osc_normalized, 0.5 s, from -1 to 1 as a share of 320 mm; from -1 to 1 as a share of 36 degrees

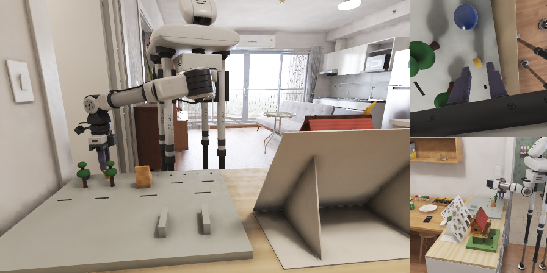R 397 -449 73, 0 0 -100, -96 27 0, 26. Base. Camera 1195 -348 344, -91 34 -23, 35 94 -1

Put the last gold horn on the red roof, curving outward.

[0.004, 0.000, -0.090, 0.000, 0.000, 0.000, 0.53, 0.000, 0.000, 0.000]
